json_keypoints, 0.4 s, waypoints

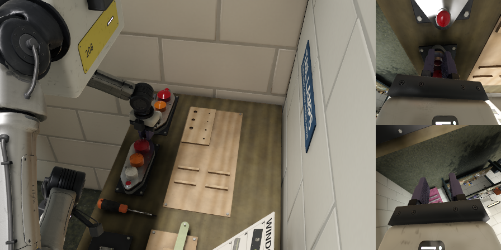R -3 -283 186, -29 -31 -90, 7 -95 31, 44. L 75 228 55, 0 0 -100, 97 -24 0, 19. Camera 423 -656 1010, -15 70 -70, 98 20 -1
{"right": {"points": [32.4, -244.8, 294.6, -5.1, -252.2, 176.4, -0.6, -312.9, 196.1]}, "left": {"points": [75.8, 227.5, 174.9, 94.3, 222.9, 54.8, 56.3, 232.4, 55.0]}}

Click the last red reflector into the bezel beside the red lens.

{"right": {"points": [32.5, -244.8, 294.6, -5.0, -252.2, 176.4, -0.5, -312.9, 196.2]}, "left": {"points": [75.6, 227.4, 168.2, 84.9, 225.1, 48.2, 65.1, 230.0, 48.3]}}
